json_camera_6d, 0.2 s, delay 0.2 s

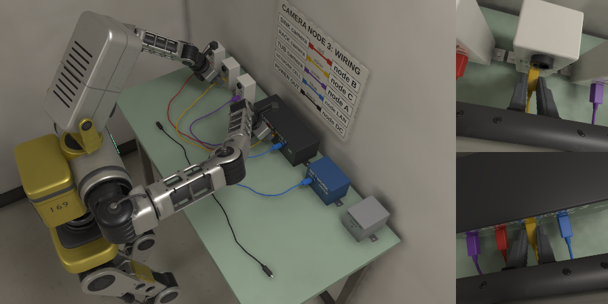R 137 -59 1551, 46 33 83, 51 67 -54, 15. L -33 -278 1728, 49 28 82, 51 67 -53, 15. Base. Camera 1222, 1 -63 -78
{"right": {"position": [0.137, -0.059, 1.551], "rotation": [0.730, -0.669, -0.138, 0.509, 0.668, -0.543], "gripper": 0.015}, "left": {"position": [-0.033, -0.278, 1.728], "rotation": [0.705, -0.684, -0.187, 0.511, 0.673, -0.535], "gripper": 0.015}, "base": [0.000, 0.000, 0.000]}

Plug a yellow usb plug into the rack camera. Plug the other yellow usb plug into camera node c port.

{"right": {"position": [0.139, -0.059, 1.552], "rotation": [0.720, -0.675, -0.159, 0.511, 0.671, -0.538], "gripper": 0.030}, "left": {"position": [-0.033, -0.278, 1.728], "rotation": [0.690, -0.694, -0.207, 0.511, 0.669, -0.539], "gripper": 0.030}, "base": [0.001, 0.000, 0.000]}
